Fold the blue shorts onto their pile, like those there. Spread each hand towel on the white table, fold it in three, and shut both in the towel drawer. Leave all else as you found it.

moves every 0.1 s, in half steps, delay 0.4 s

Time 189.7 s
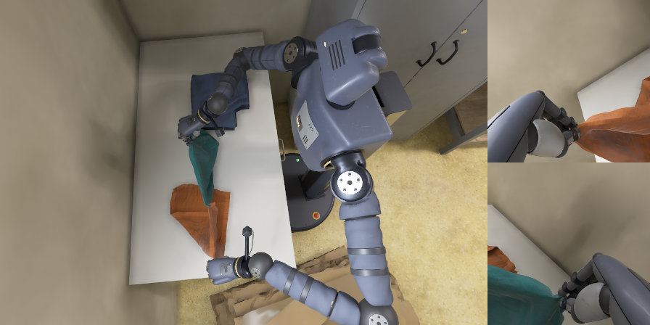C571 R441750359479597488408476469000t514538624i522550626m503548625r487547622l472549609e497736447 L473750243476597501596524517000t523456623i523444627m506458621r488453622l472451609e580690214

R500456500e498458499 L502456501e502456501
R500460500e500460500 L500458500e500458500
R500460500e500460500 L500460500e500460500
R500460500e500460500 L500460500e500460500
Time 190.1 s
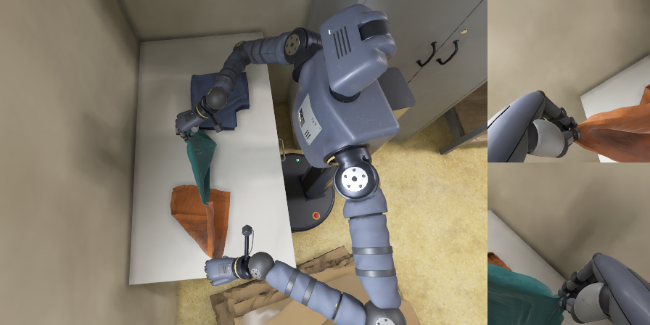C571 R441742359479597488408476469000t514538624i522550626m503548625r487547622l472549609e497727447 L473742243476597501596524516000t523456623i523444627m506458621r488453622l472451609e580681214

R500460500e500460500 L500460500e500460500
R500460500e500460500 L500460500e500460500
R500460500e502460501 L500460500e500460500
R502458501e502458501 L500460500e500458500
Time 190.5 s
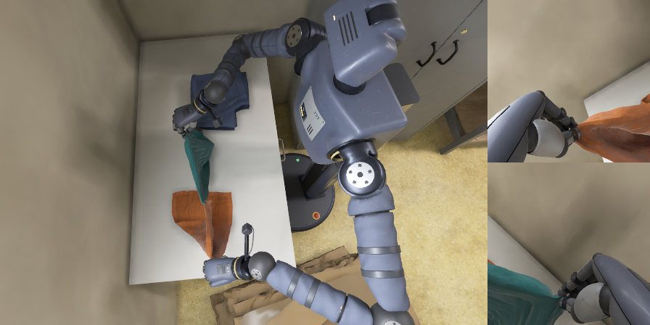C571 R441733359479597488408476469000t514538624i522550626m503548625r487547622l472549609e497718447 L473733243476597501596524517000t523456623i523444627m506458621r488453622l472451609e580672214

R501460503e502458501 L502460501e500458500
R499466502e504460501 L500464500e500460500
R500474500e504466501 L500474500e498466499
R500486500e502480501 L500486500
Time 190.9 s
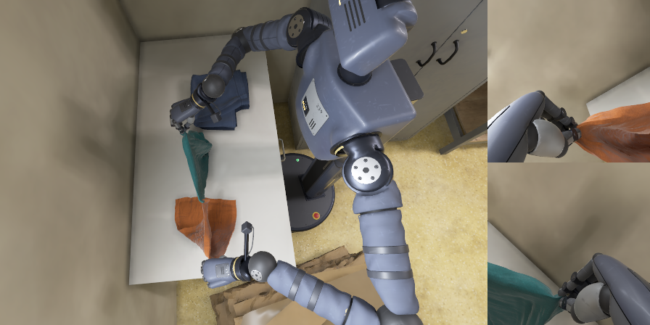C571 R441724359479597488408476469000t514538624i522550626m503548625r487547622l472549609e497709446 L473724243476597501596524517000t523456623i523444627m506458621r488453622l472451609e580663214

R500496500
hold
hold
hold
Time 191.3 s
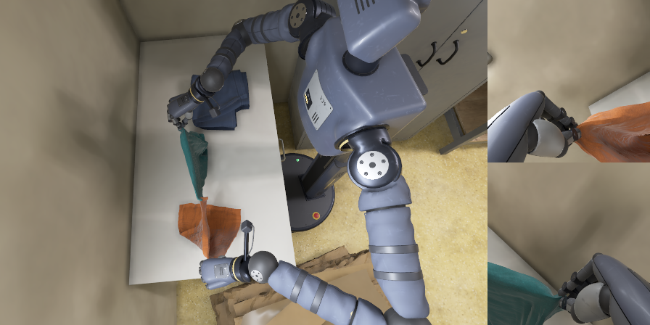C571 R441716359479597488408476469000t514538624i522550626m503548625r487547622l472549609e497700447 L473717243476597501596524517000t523456623i523444627m506458621r488453622l472451609e579655214

hold
hold
hold
hold
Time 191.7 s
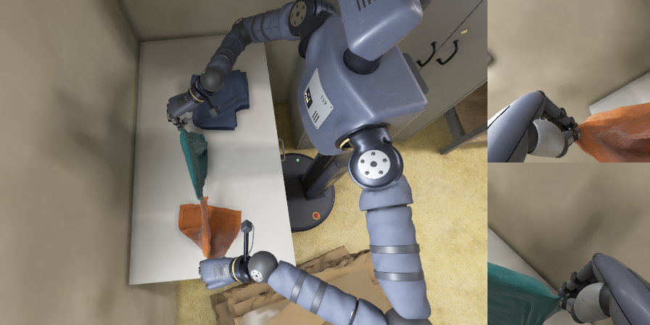C571 R441716359479597488408476469000t514538624i522550626m503548625r487547622l472549609e497700447 L473716243476597501596524517000t523456623i523444627m506458621r488453622l472451609e579654214

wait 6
R497482503499502502500 L494482500499500504500
R492466503498504506500 L486464499499502508500
R491458505497504507500 L481456499499502508500
R491458507497504507500 L481458499500500506500
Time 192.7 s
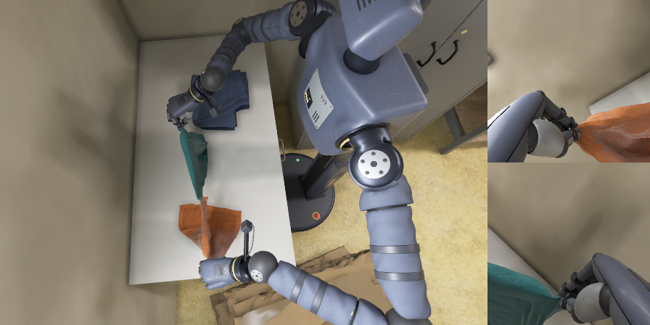C571 R441716359479597488408476469000t514538624i522550626m503548625r487547622l472549609e497700447 L473716243476597501596524517000t523456623i523444627m506458621r488453622l472451609e579654214

R489458506497504507500 L481458499499500508500
R489458506497504507500 L482458497499500508500
R491458507497504507500 L484456498499500508500
R491458507500504506500 L484458498499500508500
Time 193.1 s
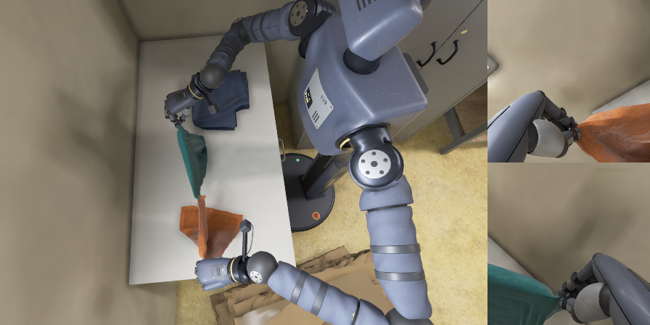C571 R439710360475596487408473471000t514538624i522550626m503548625r487547622l472549609e496699446 L470710243472596501595528516000t523456623i523444627m506458621r488453622l472451609e579654214

R491458507500504506500 L484458498497500507500
R491458507497504507500 L484458498497500507500
R491458507497504507500 L484456498499500508500
R492458510499504508500 L484456496499500508500
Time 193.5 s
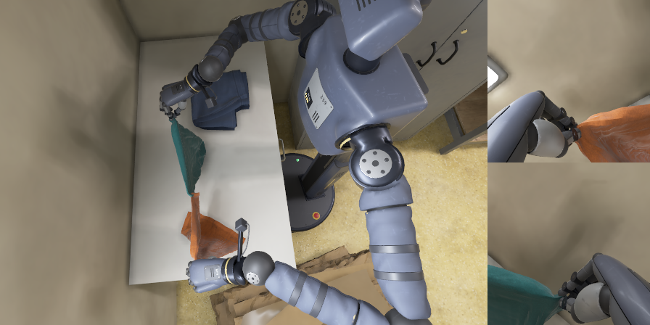C571 R437701361470594485409467474000t514538624i522550626m503548625r487547622l472549609e494697446 L466701243467594500593533515000t523456623i523444627m506458621r488453622l472451609e578653214

R492456510499502508500e486480503 L486458497499500508500
R490458509497502507500e488480504 L486458499499500508500
R490458509497502507500 L486456499499500508500
R491458512499504508500 L484456498499500508500
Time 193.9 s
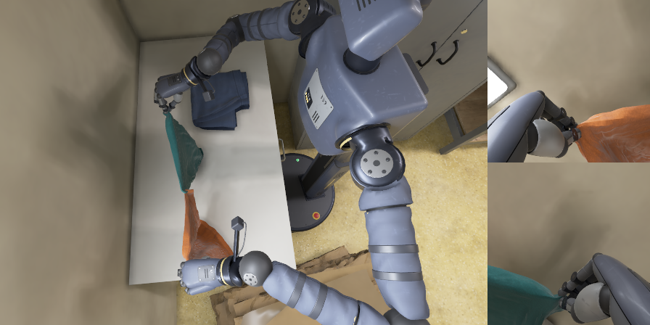C571 R435693363465592485410462477000t514538624i522550626m503548625r487547622l472549609e491695445 L462692242461592499591538515000t523456623i523444627m506458621r488453622l472451609e577652214

R491456512499504508500 L486458499499500508500
R491456512497502507500 L486458499499500508500
R491458512497502507500 L486456497499500508500
R491460512500504506500 L488458497500500506500
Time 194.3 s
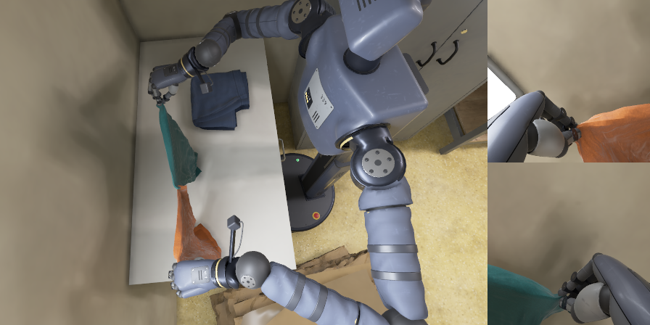C571 R432683364459590485412457479000t514538624i522550626m503548625r487547622l472549609e489691446 L459683241456590498589544515000t523456623i523444627m506458621r488453622l472451609e576652214

R495474507500502504500 L494474498499500504500
L498490499
hold
hold
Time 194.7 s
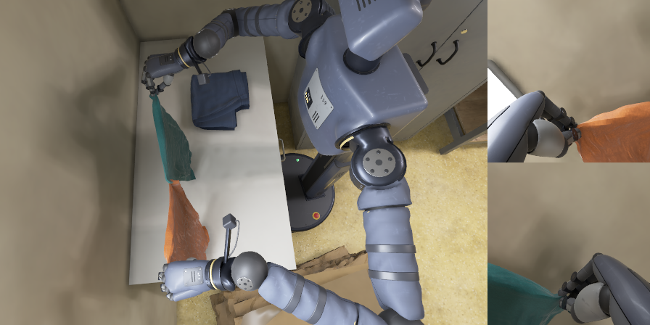C571 R430674367454587484414452482000t514538624i522550626m503548625r487547622l472549609e486688446 L455674241451587497586549514000t523456623i523444627m506458621r488453622l472451609e574651214

hold
hold
L500500500
hold
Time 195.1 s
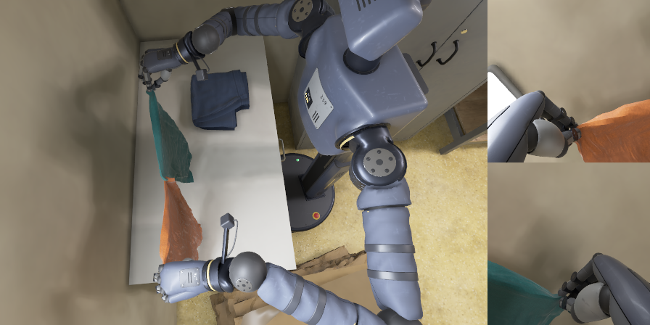C571 R429671368452586485415450483000t514538624i522550626m503548625r487547622l472549609e485687445 L454670241450586497585550514000t523456623i523444627m506458621r488453622l472451609e573651213

hold
hold
hold
hold
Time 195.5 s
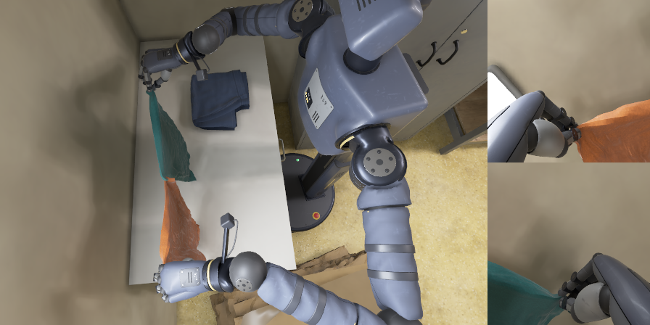C571 R429671368452586485415450483000t514538624i522550626m503548625r487547622l472549609e485687446 L454671241450586497585550514000t523456623i523444627m506458621r488453622l472451609e573651213

hold
hold
hold
hold
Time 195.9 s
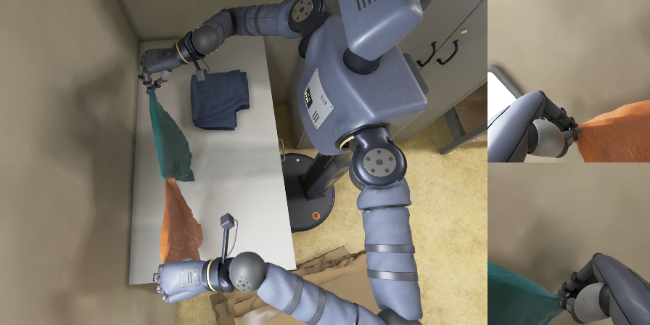C571 R429671368452586485415450483000t514538624i522550626m503548625r487547622l472549609e485687446 L454671241450586497585550514000t523456623i523444627m506458621r488453622l472451609e573651213

hold
hold
hold
hold
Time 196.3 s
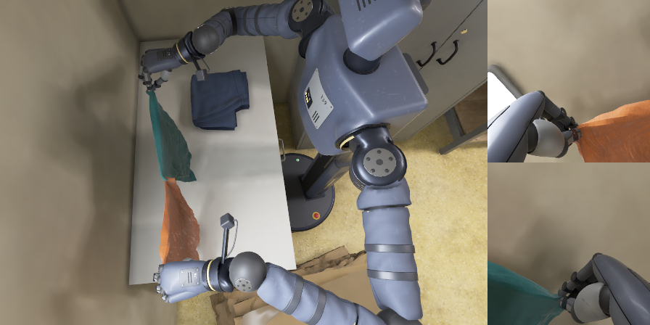C571 R429671368452586485415450483000t514538624i522550626m503548625r487547622l472549609e485687446 L454671241450586497585550514000t523456623i523444627m506458621r488453622l472451609e573651213

hold
hold
hold
hold
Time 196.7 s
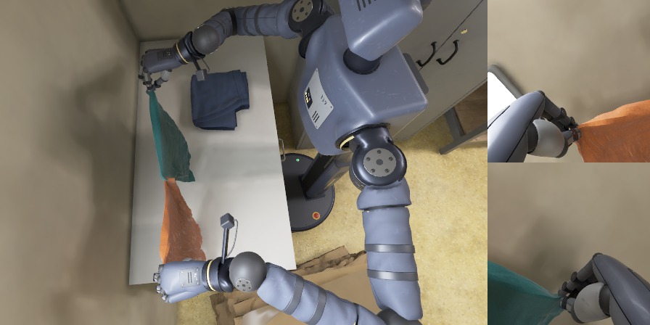C571 R429671368452586485415450483000t514538624i522550626m503548625r487547622l472549609e485687446 L454671241450586497585550514000t523456623i523444627m506458621r488453622l472451609e573651213

hold
hold
hold
hold
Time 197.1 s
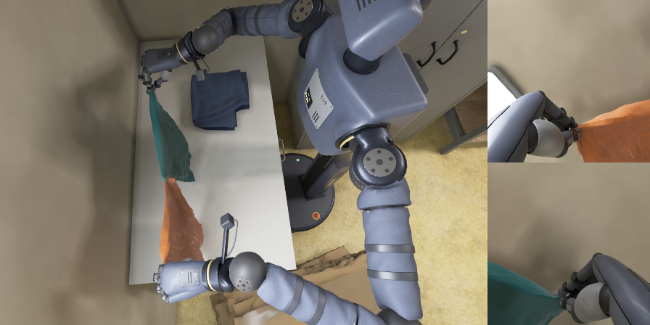C571 R429671368452586485415450483000t514538624i522550626m503548625r487547622l472549609e485687446 L454671241450586497585550514000t523456623i523444627m506458621r488453622l472451609e573651213

hold
hold
hold
hold
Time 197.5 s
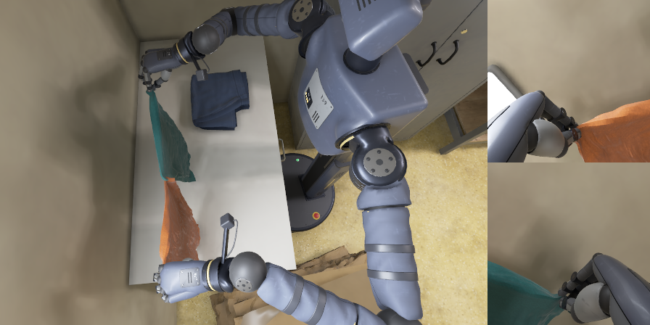C571 R429671368452586485415450483000t514538624i522550626m503548625r487547622l472549609e485687446 L454671241450586497585550514000t523456623i523444627m506458621r488453622l472451609e573651213

hold
hold
hold
hold
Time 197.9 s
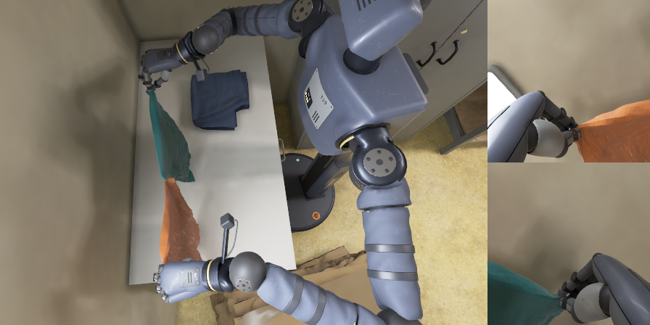C571 R429671368452586485415450483000t514538624i522550626m503548625r487547622l472549609e485687446 L454671241450586497585550514000t523456623i523444627m506458621r488453622l472451609e573651213

hold
hold
hold
hold
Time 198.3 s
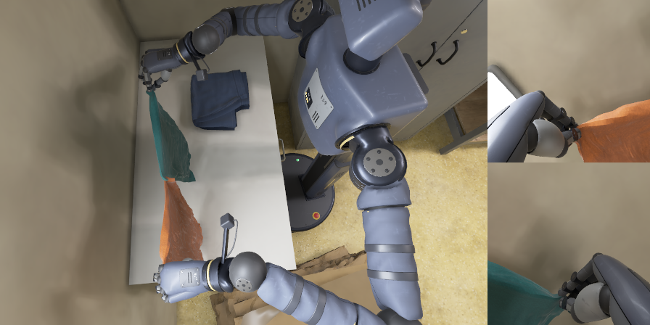C571 R429671368452586485415450483000t514538624i522550626m503548625r487547622l472549609e485687446 L454671241450586497585550514000t523456623i523444627m506458621r488453622l472451609e573651213

hold
hold
hold
hold
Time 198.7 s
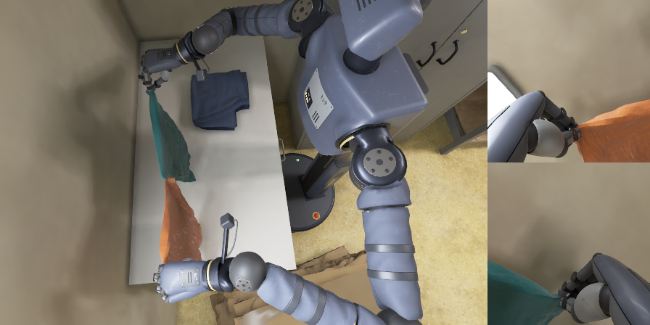C571 R429671368452586485415450483000t514538624i522550626m503548625r487547622l472549609e485687446 L454671241450586497585550514000t523456623i523444627m506458621r488453622l472451609e573651213

hold
hold
hold
hold
